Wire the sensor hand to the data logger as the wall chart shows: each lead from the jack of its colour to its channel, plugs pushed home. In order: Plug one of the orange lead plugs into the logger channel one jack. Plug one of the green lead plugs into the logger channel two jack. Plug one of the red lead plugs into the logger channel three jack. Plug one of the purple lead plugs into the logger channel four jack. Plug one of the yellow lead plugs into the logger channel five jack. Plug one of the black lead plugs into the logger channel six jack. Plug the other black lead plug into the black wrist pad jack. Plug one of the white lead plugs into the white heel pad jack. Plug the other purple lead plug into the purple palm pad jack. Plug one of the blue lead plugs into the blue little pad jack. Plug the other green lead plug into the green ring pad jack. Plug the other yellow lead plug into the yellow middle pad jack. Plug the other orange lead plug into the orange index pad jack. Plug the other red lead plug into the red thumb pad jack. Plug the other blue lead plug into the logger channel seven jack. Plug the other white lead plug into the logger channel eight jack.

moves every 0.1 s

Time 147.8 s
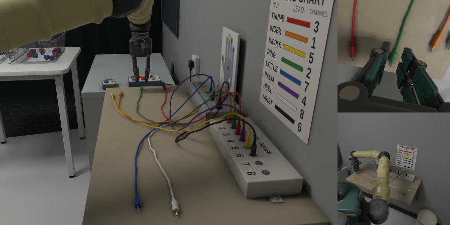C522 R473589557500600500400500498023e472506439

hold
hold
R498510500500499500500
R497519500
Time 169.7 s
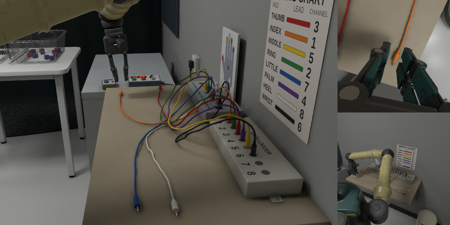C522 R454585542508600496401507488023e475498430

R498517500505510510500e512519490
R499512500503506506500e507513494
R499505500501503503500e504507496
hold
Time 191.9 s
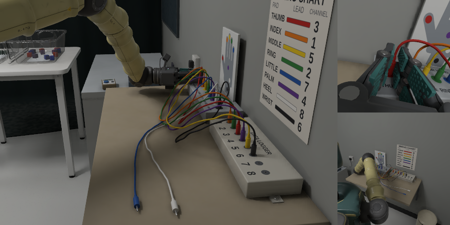C522 R528587552600499495495500400010e447508467

hold
R501505500
R501501500
R501500500
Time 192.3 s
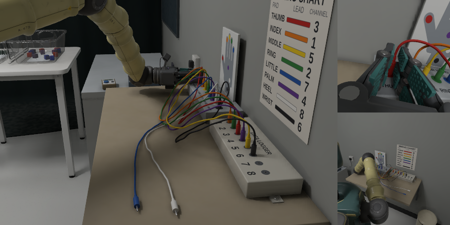C522 R528587552600500495495500400010e447507467

hold
hold
R501500500500499500514
R501500500500499500512
hold
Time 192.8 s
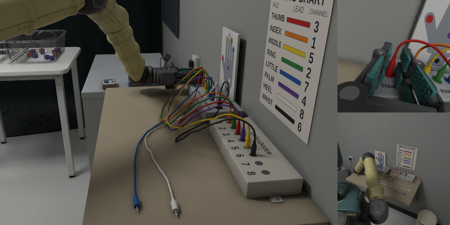C522 R528587552600500496496500400023e447507467

hold
hold
hold
R493497500501501500500
R485493501502501500500
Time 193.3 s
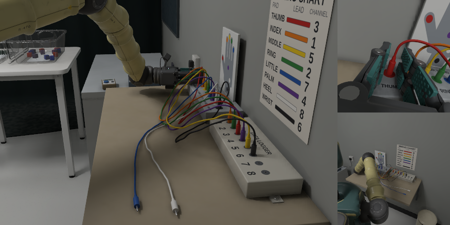C522 R527587552600500496496500400022e447506467

R476485503506502499500e494489501
R472479504510503499510e493487502
R476479500514505499500e495486499
R482479494517506499500e499487497
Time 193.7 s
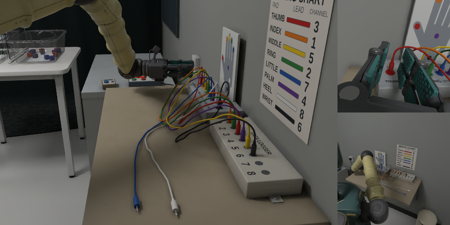C522 R517579553600500492492514401033e444500467

R487485488518507500500e504488491
R490488485519506501500
R491489484519506501500
R491490484518507500500
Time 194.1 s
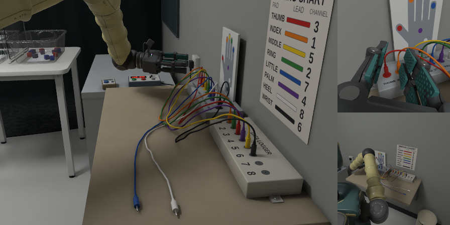C522 R511573547599505484483540410032e446494463

R491491484518507501500e510491487
R492491484518507502500e512491485
R492491483518508503500e512490484
R491492483517508505500e513490483
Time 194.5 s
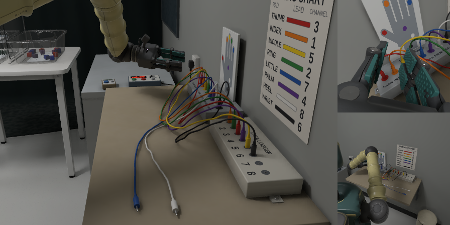C522 R507570540596513476473562426032e451490457

R491492485517508505500e514491481
R492492484517508505500e512490481
R492493484517508506500e504482485
R491493484516508506500e501479485
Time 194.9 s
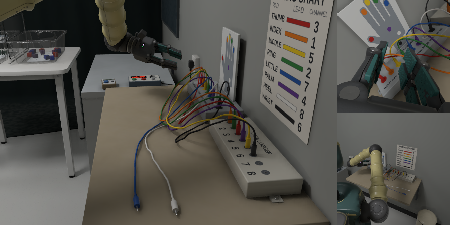C522 R504567533592528471460575447032e455484449

R491492485516509506500
R491495484516510508500
R492496485515511508500
R491496486514511508500e516498478
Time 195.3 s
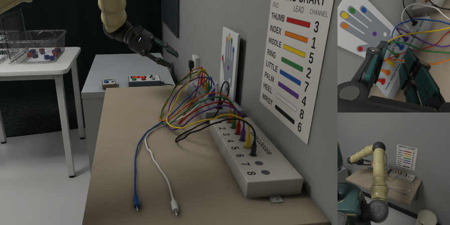C522 R500564527584544467447580472032e459479441

R491496486513511509500e517500477
R492497485513511509500e516499476
R492497485514511508500e515499476
R491497486514511508500e515499475
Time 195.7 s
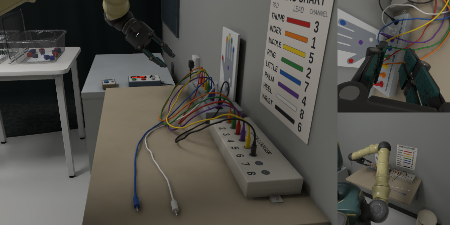C522 R496562521572561466435576497032e465478431

R491497487513512509500e515501476
R492498487512513509500e514503478
R492500487511513508500e513504478
R492500487511513508500e513505479
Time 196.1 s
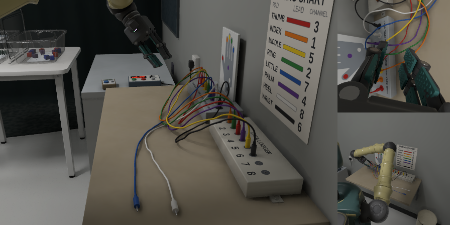C522 R492562515557575466428565523032e471479421

R493500488511514508500e513505478
R492499488511514509500e513505477
R492500488511514509500e512505476
R492499487511514508500e512505475
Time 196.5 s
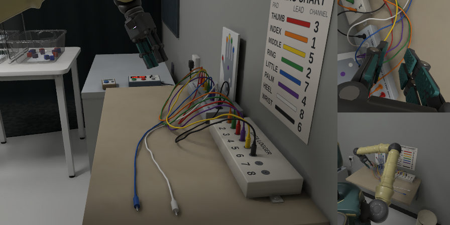C522 R489561509540586470428550548032e477480411

R492499488510514508500e512506475
R492500488510514508500e511506475
R493501489510515507500e510506475
R493501489509516506500e509506476
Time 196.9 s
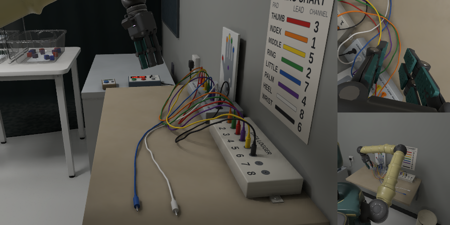C522 R485561504525594477436534569032e481483400

R492501489509516506500e509507476
R492501489509516506500e509507474
R493501489509516506500
R493501489509516506500
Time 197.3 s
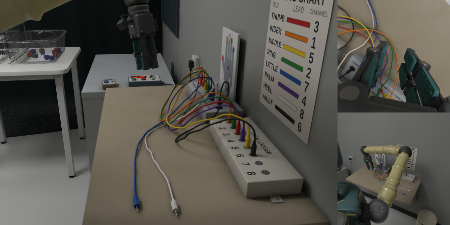C522 R482562499512598486453519586032e485485389

R492501490509516506500
R493500488509516506500e507508470
R494501482508516505500e506508466
R496502474506517504500e504505462
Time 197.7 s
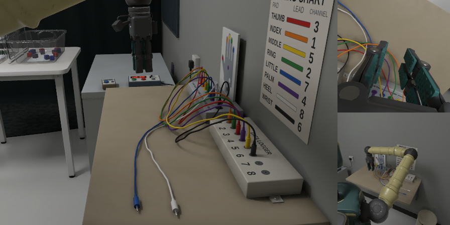C522 R479562494502600497475504597032e488488376

R498502464504518502500e502503456
R500503455502518501500e499501452
R501504449500519501500e497502449
R502504448499519501500e495502449
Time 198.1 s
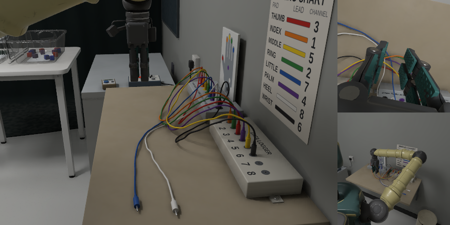C522 R479564475500600501502499600032e488488356

R501504449499519500500e494505449
R501503449499519500500e492507449
R502504449499519500500e490508449
R502504448499519500500e488510448
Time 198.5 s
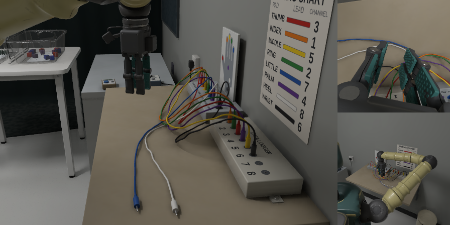C522 R480566453500600501531499595032e484491333

R501504448499519501500e486513448
R502503449500519500500e483514449
R502504449499519500500e482518449
R502503449499519500500e480522450
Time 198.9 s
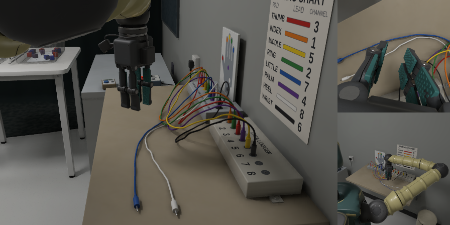C522 R481567430500600501557499582032e477498310

R502504448499519500500e477524450
R502504448499519500500e475528450
R501503449499519501500e474532453
R502504449499519501500
